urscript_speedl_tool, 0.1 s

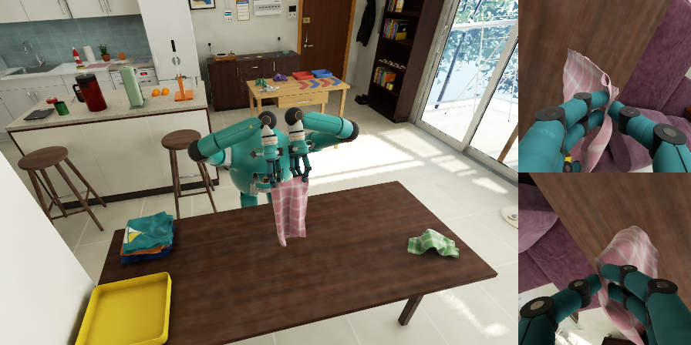R 32 612 794, 9 88 -46, 30 42 86, 0, tips 0 -11 144, 12 4 145, -12 7 146. L 137 612 820, 10 88 -45, 53 -44 -72, 0, tips 0 11 146, 12 -4 147, -12 -6 147. Base. Camera 959, -3 58 82, 100 5 0

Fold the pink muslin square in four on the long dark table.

speedl(in_tool([0.000, 0.000, 0.000, 0.00, 0.00, 0.00]), a=5) # right
rq_move(255) # right
set_thumb([0.000, 0.000, 0.000]) # right
set_index([0.000, 0.000, 0.000]) # right
set_middle([0.000, 0.000, 0.000]) # right
speedl(in_tool([0.000, 0.000, 0.000, 0.00, 0.00, 0.00]), a=5) # left
rq_move(255) # left
set_thumb([0.000, 0.000, 0.000]) # left
set_index([0.000, 0.000, 0.000]) # left
set_middle([0.000, 0.000, 0.000]) # left
set_base([0.000, 0.000, 0.00])
